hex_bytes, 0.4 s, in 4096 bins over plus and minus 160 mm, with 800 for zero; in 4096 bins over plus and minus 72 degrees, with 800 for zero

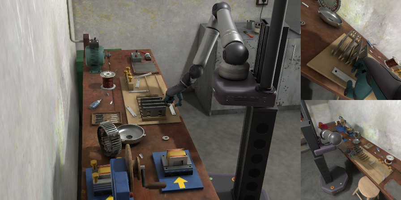R 134 964 1772, -5 100 0, -99 -5 -15, 13, tips 17 27 106, 17 67 108, 6 43 75, -10 40 66, -21 39 60. Base. Camera 994, 1 46 89, 100 -2 0

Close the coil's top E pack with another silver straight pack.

8017EF8E9800801807DBF800800800800800800800800800800800800800800800800800800
